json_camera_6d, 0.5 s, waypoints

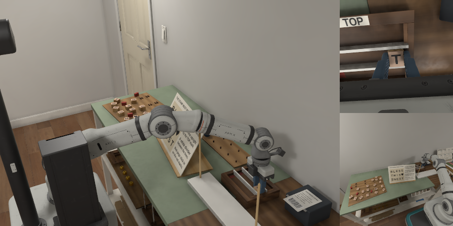R 352 294 1400, 6 89 45, 40 39 -83, 27. Base. Camera 978, -5 -89 -46
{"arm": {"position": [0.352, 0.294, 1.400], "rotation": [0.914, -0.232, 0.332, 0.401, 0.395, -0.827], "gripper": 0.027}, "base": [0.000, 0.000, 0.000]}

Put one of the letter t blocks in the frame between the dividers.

{"arm": {"position": [0.353, 0.295, 1.400], "rotation": [0.914, -0.232, 0.332, 0.401, 0.395, -0.827], "gripper": 0.042}, "base": [0.000, 0.000, 0.000]}
